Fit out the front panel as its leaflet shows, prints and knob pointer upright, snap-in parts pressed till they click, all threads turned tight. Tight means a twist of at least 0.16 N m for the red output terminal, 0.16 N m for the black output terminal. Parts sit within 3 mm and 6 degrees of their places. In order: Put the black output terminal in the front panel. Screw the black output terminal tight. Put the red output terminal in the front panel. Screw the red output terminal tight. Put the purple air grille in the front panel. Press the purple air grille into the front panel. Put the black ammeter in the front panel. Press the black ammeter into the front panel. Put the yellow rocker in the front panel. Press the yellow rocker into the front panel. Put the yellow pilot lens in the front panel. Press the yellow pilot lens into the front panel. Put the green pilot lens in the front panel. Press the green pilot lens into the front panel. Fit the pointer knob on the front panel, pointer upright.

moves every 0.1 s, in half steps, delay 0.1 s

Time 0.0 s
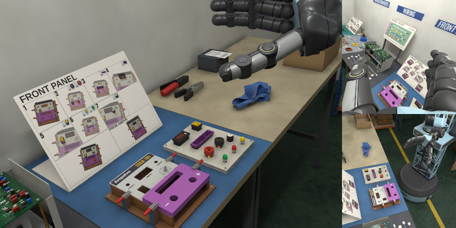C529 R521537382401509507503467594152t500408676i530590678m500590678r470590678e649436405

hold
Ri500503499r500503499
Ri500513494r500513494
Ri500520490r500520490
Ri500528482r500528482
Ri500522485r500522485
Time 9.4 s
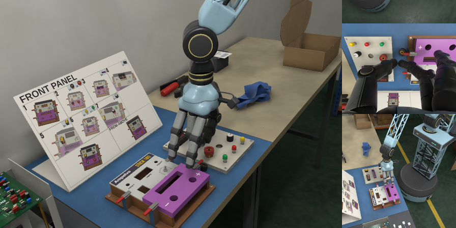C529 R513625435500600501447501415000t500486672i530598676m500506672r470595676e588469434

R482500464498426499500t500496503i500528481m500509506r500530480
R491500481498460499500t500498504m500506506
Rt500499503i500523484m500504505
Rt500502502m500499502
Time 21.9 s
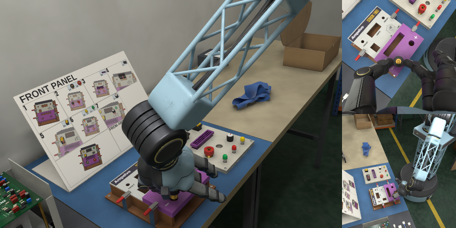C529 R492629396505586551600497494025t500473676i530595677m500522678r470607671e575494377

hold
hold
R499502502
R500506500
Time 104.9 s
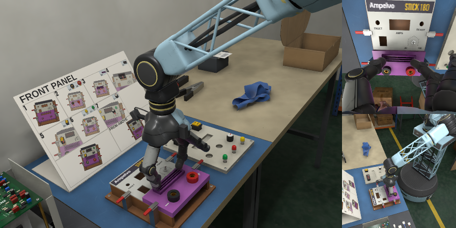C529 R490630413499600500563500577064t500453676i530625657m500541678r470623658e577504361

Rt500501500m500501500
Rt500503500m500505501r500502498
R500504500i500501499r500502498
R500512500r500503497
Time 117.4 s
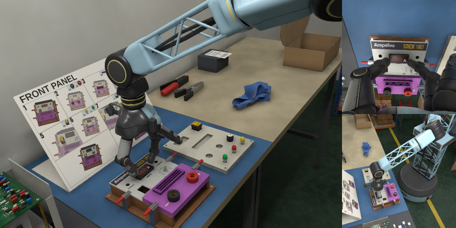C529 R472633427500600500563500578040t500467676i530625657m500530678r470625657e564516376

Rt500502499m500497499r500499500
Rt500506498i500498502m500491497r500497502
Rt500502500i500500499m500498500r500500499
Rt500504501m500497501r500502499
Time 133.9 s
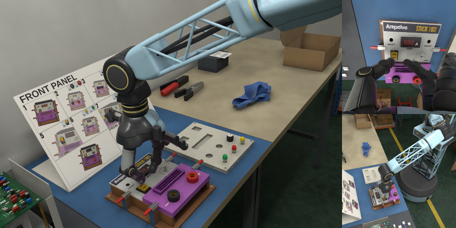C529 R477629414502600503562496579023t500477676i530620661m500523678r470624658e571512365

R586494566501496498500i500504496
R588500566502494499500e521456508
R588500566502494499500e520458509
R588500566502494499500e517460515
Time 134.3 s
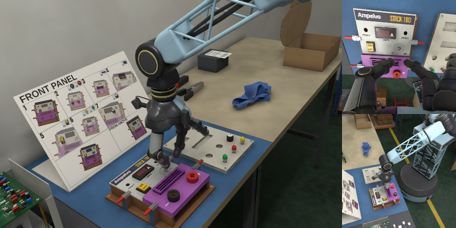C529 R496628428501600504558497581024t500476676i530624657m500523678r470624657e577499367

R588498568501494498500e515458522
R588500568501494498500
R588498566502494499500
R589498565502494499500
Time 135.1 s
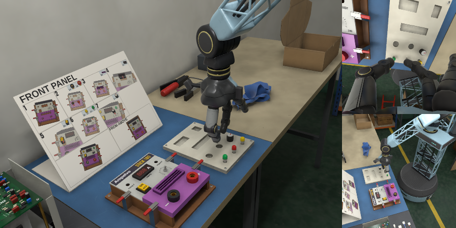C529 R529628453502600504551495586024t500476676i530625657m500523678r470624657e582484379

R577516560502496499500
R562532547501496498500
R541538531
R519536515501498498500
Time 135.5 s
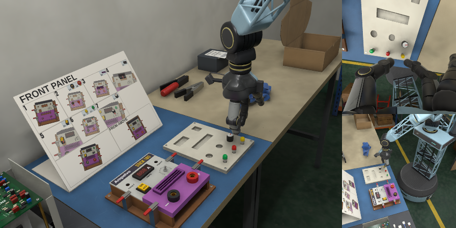C529 R546632465502600505548495587024t500476676i530625657m500523678r470624657e580480391

R505524503
hold
hold
hold
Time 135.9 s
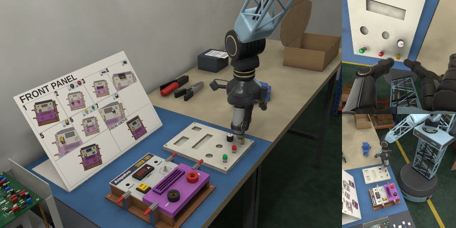C529 R547636466503600505548494588024t500476676i530625657m500523678r470624657e579482392

hold
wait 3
R500510500
R498518501
R498528501
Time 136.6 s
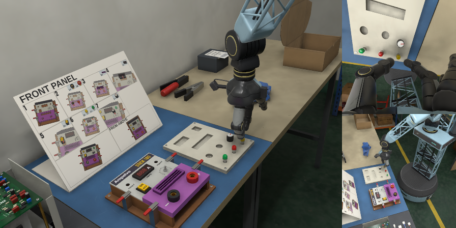C529 R547637466503600505548494588024t500476676i530625657m500523678r470624657e579482392

R498530501
R500528500
R500520500
hold
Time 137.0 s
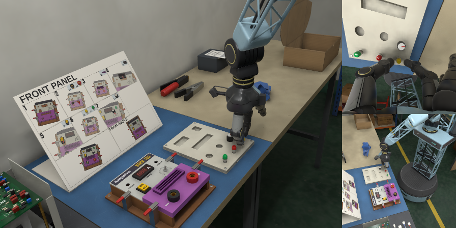C529 R547643466503600505548494588024t500476676i530625657m500523678r470624657e575486394

hold
R500500500
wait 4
Rt500504500m500496500
Rt500505500m500495500
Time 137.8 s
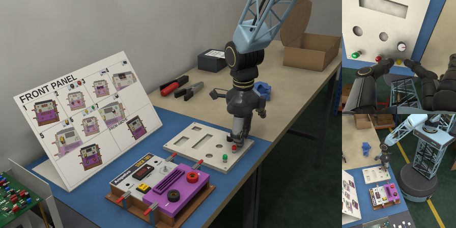C529 R547644466503600505548494588023t500476676i530625657m500522678r470624657e575486394

Rt500505500m500495500
Rt500505500m500495500
Rt500505500m500495500
Rt500505500m500495500
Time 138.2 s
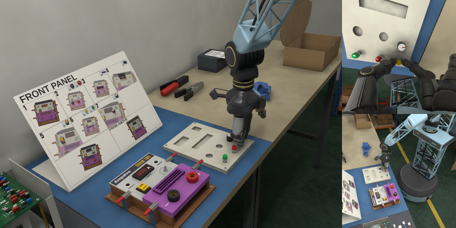C529 R547644466503600505548494588012t500481676i530625657m500517678r470624657e575486394

Rt500501499m500498499
Rt500504498i500498502m500493497r500498502
Rt500507497i500493506m500487494r500493506
Rt500509496m500485493
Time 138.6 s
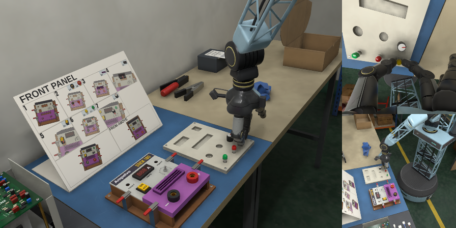C529 R547644466503600505548494588010t500482676i530624657m500516678r470624658e575486394

R500494500i500492506m500486494r500492506e502500492
R500484500t500509497i500492506r500492506e509492490
R500468500t500509497i500492506m500486495r500492506e516482488
R498452499i500492505r500492505e525472484
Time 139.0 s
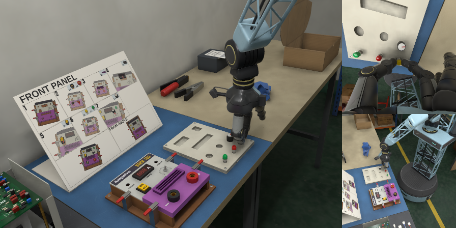C529 R547641466503600505548494588008t500483675i530613666m500515677r470613666e577485393

R484440490i500492505r500492505e528472472
R461434475i500492505r500492505e530478458
R434444460500500500500i500492505r500492505e519496449
R416468451i500492505r500492505e503518449
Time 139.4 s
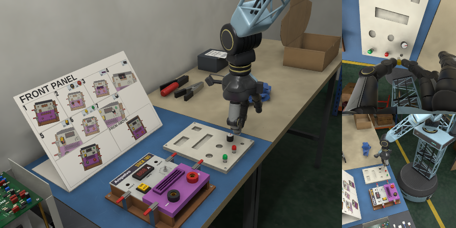C529 R540628462502600505548495588008t500483675i530604672m500515678r470604672e582480386

R405488444i500492504r500494503e490534452
R400500441
R400500439
R402500441i500497501r500498501
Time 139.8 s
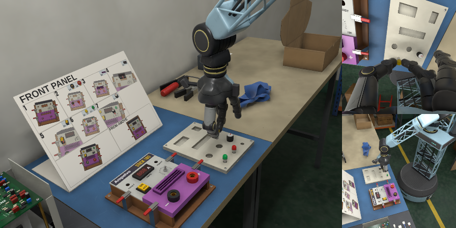C529 R523627452503600505548494587008t500483675i530597676m500515678r470598675e580486379

R402500441
R402502441e480548474
R400502441
R400500441
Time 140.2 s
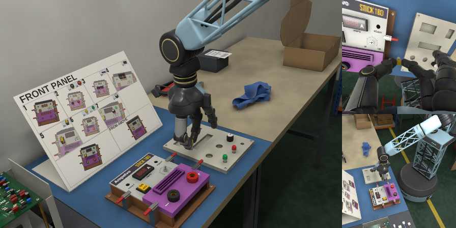C529 R503627440503600506548494587008t500483675i530594676m500515678r470596676e576495373

R401500443
R402500441
R402502441e474558497
R402500441
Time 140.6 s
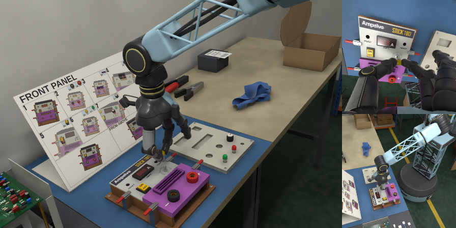C529 R483627428503600506548494587008t500483675i530594676m500515678r470596676e571506371

R408506447
R417510454
R439518465
R464520480499500504500
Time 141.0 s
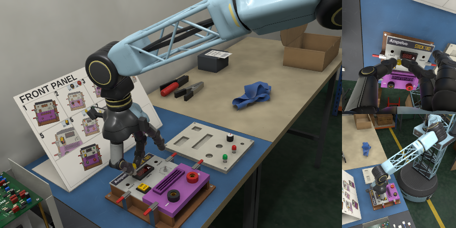C529 R465628418503600506548493587008t500483675i530594676m500515678r470596676e565519373

R486518492
hold
R498504499
hold
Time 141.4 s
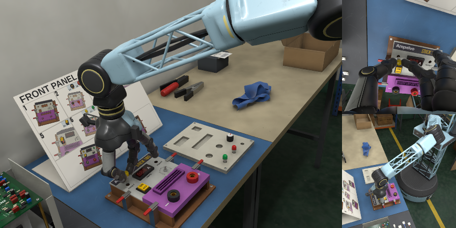C529 R462631416502600506548494587008t500483675i530594676m500515678r470596676e563523374

hold
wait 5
R501502502
R501506502
R501510502
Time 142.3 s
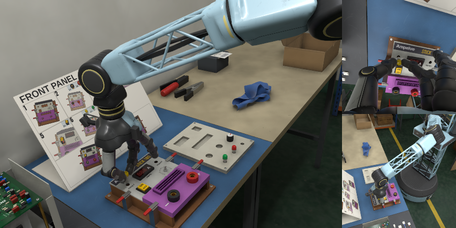C529 R462631416501600506548494587008t500483675i530594676m500515678r470596676e563523374

R500512500
R500512500
R500512500
R500512500
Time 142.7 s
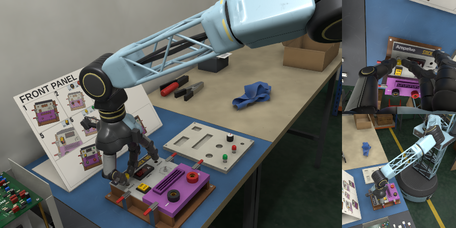C529 R462633416502600506548494587008t500483675i530594676m500515678r470596676e563524374

R500512500
R500508500
hold
hold
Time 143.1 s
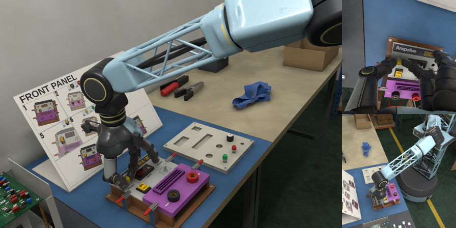C529 R462636416502600506548494587008t500483675i530594676m500515678r470596676e562526375

Rt500507498m500489496
R500498500t500502499m500496499
R500498500501500498500t500499500m500501500
hold
Rt500499500
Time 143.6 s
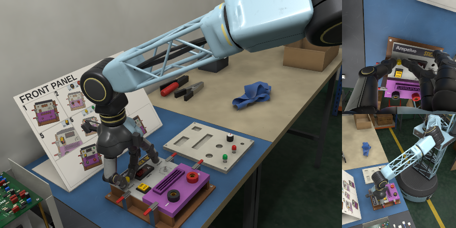C529 R462636416502600506548494587010t500482676i530594676m500516678r470596676e562526375

R501498502t500499500m500501500
R502494501t500497500m500503500
R500490500t500494500i500510495m500506500r500510495
R500484500t500495500i500519489m500504500r500517490
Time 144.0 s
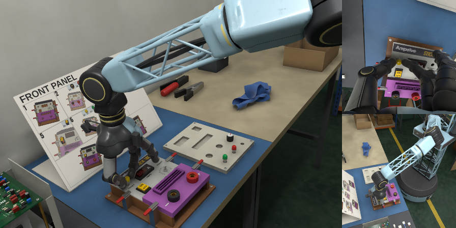C529 R462635416502600506548494587014t500481676i530594676m500518678r470596676e562526375

R500480500t500497500i500522487r500517490
Ri500519487r500515490
Ri500513490r500513490
Ri500508493r500510491
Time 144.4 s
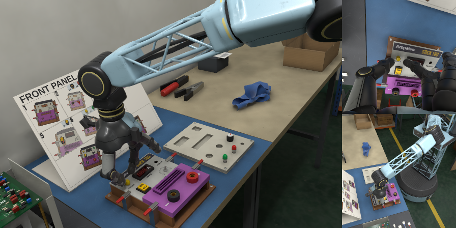C529 R462632416502600506548494587022t500476676i530615664m500521678r470614666e563524375

Ri500505496r500507494
hold
R500498500498500501500t500504500i500502499m500496500r500502498e501502496
Rt500505500m500494500e502498499
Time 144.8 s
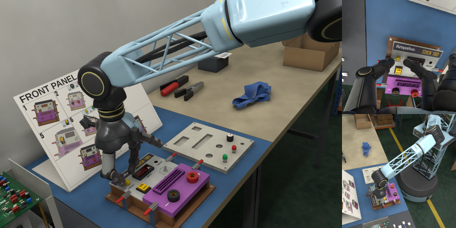C529 R462632416502600506548494587022t500476676i530624657m500521678r470625657e563524375

R502498501498500501500t500505500
R502498501498500501500t500505500m500494500
R501504502t500505500m500494500
R500514500t500505500m500494500
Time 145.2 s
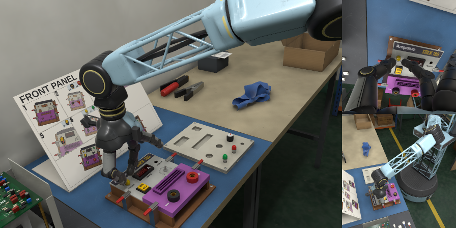C529 R462632416501600504548496588011t500481676i530625657m500516678r470624657e563523375

R500520500t500505500m500494500
R500518500t500505500m500495500
R500512500t500505500m500499500
R500512500t500502499m500495498r500500501
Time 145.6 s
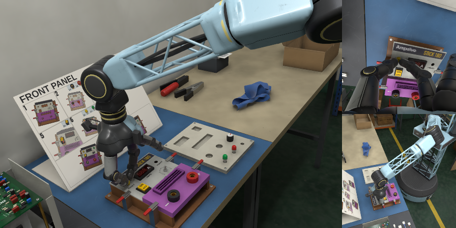C529 R462635416501600504548496588000t500486676i530625657m500510679r470624657e562524375

R500516500t500504498i500497503m500491496r500497503
R500520500i500495504r500494505
R500520500t500504498i500494505m500492497r500493506
Ri500495504r500492506
